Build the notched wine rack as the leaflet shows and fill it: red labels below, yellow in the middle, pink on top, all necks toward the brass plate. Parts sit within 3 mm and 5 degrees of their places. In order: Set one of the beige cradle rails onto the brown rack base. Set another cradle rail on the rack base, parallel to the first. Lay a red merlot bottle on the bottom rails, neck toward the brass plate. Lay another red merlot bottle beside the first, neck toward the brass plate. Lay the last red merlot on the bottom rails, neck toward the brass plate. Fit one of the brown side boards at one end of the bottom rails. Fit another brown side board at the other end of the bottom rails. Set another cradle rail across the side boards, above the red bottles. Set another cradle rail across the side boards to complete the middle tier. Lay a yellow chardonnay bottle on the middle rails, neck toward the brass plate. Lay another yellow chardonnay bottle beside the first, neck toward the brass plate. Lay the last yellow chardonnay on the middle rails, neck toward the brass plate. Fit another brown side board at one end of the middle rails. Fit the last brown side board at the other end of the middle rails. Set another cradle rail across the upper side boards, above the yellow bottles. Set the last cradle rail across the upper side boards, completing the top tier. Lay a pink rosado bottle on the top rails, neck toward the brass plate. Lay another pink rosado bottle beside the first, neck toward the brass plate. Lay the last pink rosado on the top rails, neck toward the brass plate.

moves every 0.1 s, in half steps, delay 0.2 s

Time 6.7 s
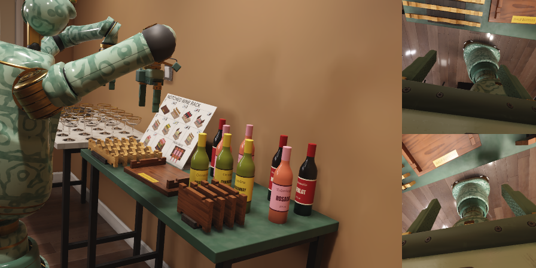C511 R459548585500600500548500412110e471495513 L411541646501600500549500413110e349501681

hold
R498494499 L498494499
R496482498e495484497 L496482498e494478495
R496466498501500498500e490468497 L496466498501500498500e489458490
R496452498e484454496 L496452498e488444488
R496444498e483450498 L496446498e489440486
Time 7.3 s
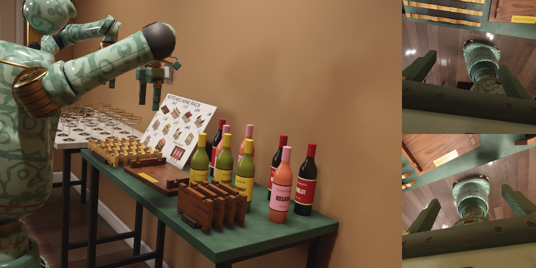C511 R459544585500600500548500412110e470492513 L411537646501600500549500413110e347497680

R498444499e483450498 L498444499e492440485
R501452498e486454497 L500450500e493446488
R501458498e487456498 L498458499e495452491
R500456500e487456498 L500456500e495452491
